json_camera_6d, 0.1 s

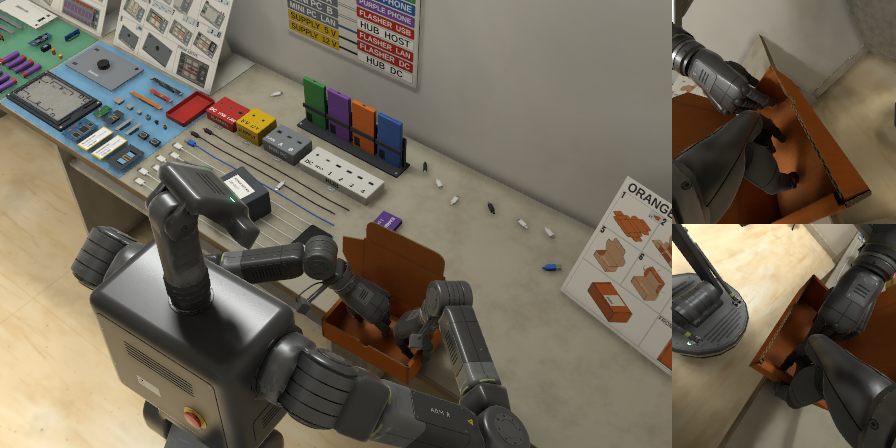R 171 277 1766, 25 76 60, -78 -20 59, 7, tips 15 33 123, 15 67 125, 6 44 67, -10 41 60, -21 40 54. L 80 222 1843, 18 52 84, -81 -40 42, 34, tips 12 -12 124, 15 -77 125, 6 -43 73, -10 -41 65, -21 -40 58. Base. Camera 2299, -3 -68 -73
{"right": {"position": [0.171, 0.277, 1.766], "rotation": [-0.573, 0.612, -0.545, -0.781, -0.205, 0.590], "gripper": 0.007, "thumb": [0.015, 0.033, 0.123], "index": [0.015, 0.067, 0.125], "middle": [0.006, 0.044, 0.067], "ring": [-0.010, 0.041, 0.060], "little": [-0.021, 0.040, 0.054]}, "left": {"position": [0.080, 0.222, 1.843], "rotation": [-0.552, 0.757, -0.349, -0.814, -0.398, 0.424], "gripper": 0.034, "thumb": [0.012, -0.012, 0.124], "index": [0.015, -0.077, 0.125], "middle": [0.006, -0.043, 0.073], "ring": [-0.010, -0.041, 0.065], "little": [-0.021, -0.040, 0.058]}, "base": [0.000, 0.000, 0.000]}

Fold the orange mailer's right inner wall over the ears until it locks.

{"right": {"position": [0.174, 0.277, 1.765], "rotation": [-0.574, 0.612, -0.544, -0.779, -0.201, 0.594], "gripper": 0.000, "thumb": [0.017, 0.049, 0.118], "index": [0.019, 0.042, 0.116], "middle": [0.006, 0.044, 0.067], "ring": [-0.010, 0.041, 0.059], "little": [-0.021, 0.041, 0.053]}, "left": {"position": [0.078, 0.233, 1.855], "rotation": [-0.558, 0.748, -0.359, -0.811, -0.398, 0.430], "gripper": 0.030, "thumb": [0.015, -0.016, 0.124], "index": [0.015, -0.078, 0.125], "middle": [0.006, -0.043, 0.073], "ring": [-0.010, -0.041, 0.065], "little": [-0.021, -0.040, 0.058]}, "base": [0.000, 0.000, 0.000]}
